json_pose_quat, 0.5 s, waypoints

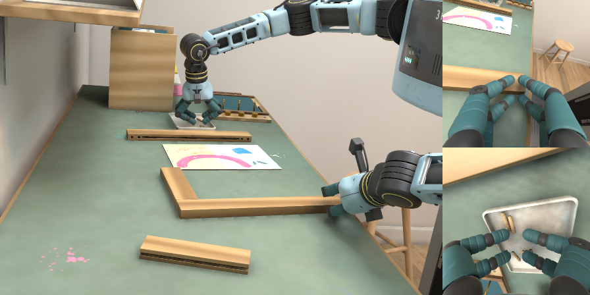R 474 -480 9, -16 -18 -97, 99 -9 -14, 16, tips 19 -16 109, 19 16 109, -19 16 109, -19 -16 109. L 263 63 29, 3 -84 -54, -98 -14 17, 4, tips 19 10 131, 19 -10 131, -19 -10 131, -19 10 131. Base. Camera 645 892 396, -16 -94 -31, -99 14 10
{"right": {"position": [0.474, -0.480, 0.009], "rotation": [0.012, 0.728, 0.675, -0.120], "gripper": 0.016, "thumb": [0.019, -0.016, 0.109], "index": [0.019, 0.016, 0.109], "middle": [-0.019, 0.016, 0.109], "ring": [-0.019, -0.016, 0.109]}, "left": {"position": [0.263, 0.063, 0.029], "rotation": [0.367, 0.689, -0.543, 0.309], "gripper": 0.004, "thumb": [0.019, 0.010, 0.131], "index": [0.019, -0.010, 0.131], "middle": [-0.019, -0.010, 0.131], "ring": [-0.019, 0.010, 0.131]}, "base": [0.000, 0.000, 0.000]}

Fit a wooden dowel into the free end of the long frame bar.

{"right": {"position": [0.475, -0.479, 0.002], "rotation": [0.013, 0.728, 0.675, -0.118], "index": [0.019, 0.016, 0.110], "middle": [-0.019, 0.016, 0.110], "ring": [-0.019, -0.016, 0.110]}, "left": {"rotation": [0.368, 0.688, -0.543, 0.310], "index": [0.019, -0.010, 0.132], "middle": [-0.019, -0.011, 0.132]}}
